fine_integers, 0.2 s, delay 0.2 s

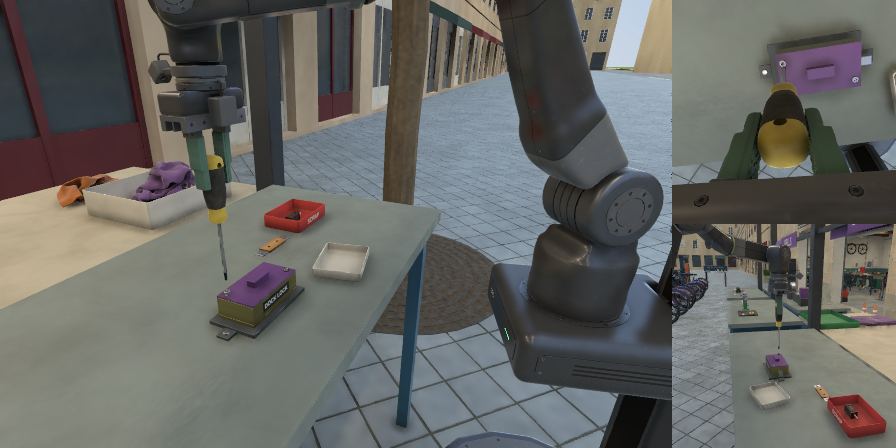R 634 129 249, -2 0 -100, -33 -94 1, 32. Base. Camera 364 643 404, 16 -91 -38, -99 -17 0
63400,12865,24916,30922,-5202,-248,3160,0,0,0

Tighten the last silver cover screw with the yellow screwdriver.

63419,12943,23051,30860,-5670,-191,0,-3,-6,1
